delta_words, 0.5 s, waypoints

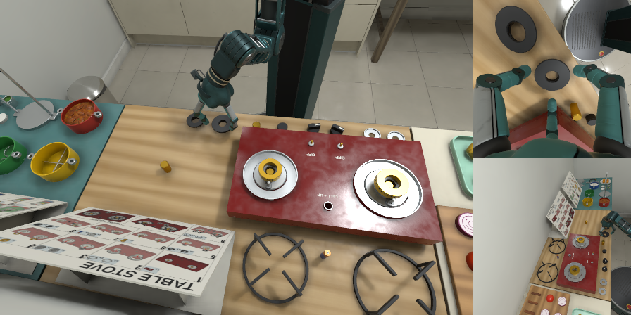R -98 614 497, 0 100 0, 97 0 22, 79, tips 0 -48 152, 42 24 153, -42 24 153. Base. Camera 654, -7 87 49, 100 8 0

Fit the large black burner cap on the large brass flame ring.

R down 13 tipaway 0 close 3t500503500i498499500m502499500
